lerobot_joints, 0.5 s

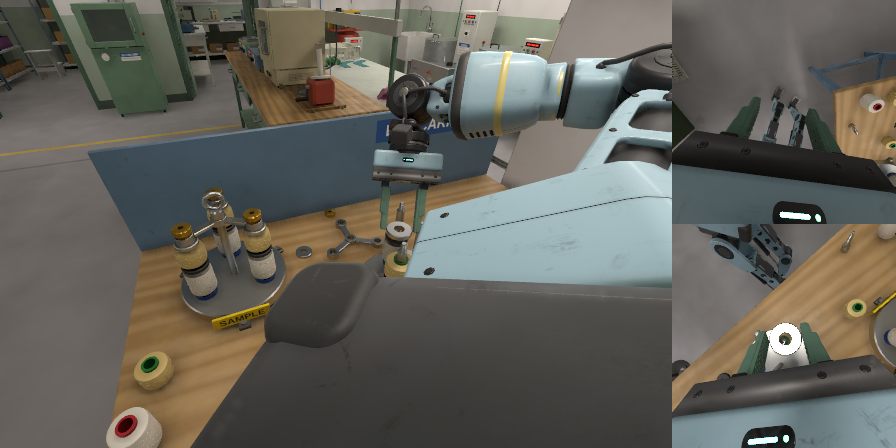R joints 78 123 -66 114 -44 93 -116, 188 -497 260, -15 55 -82, 96 27 1, 45. L joints 126 56 -81 120 -73 104 -96, 397 253 317, 0 1 -100, 31 -95 0, 64. Torso joints 450. Base. Head -66 38. Camera 123 -79 577, 32 -72 -61, -91 -41 0
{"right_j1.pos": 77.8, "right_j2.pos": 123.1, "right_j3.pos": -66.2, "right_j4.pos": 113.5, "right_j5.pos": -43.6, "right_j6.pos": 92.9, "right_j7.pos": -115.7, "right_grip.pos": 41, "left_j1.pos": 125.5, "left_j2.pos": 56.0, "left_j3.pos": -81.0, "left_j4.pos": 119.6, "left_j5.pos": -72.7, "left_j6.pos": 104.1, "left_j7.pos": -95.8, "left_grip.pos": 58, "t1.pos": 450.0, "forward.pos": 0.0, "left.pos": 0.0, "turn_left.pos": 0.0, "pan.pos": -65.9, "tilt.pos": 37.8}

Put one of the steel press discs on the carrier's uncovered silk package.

{"right_j1.pos": 78.2, "right_j2.pos": 124.6, "right_j3.pos": -70.4, "right_j4.pos": 114.1, "right_j5.pos": -44.9, "right_j6.pos": 91.0, "right_j7.pos": -118.8, "right_grip.pos": 32, "left_j1.pos": 125.5, "left_j2.pos": 56.1, "left_j3.pos": -81.0, "left_j4.pos": 119.7, "left_j5.pos": -72.7, "left_j6.pos": 104.1, "left_j7.pos": -95.8, "left_grip.pos": 58, "t1.pos": 449.9, "forward.pos": 0.0, "left.pos": 0.1, "turn_left.pos": 0.0, "pan.pos": -65.8, "tilt.pos": 37.8}
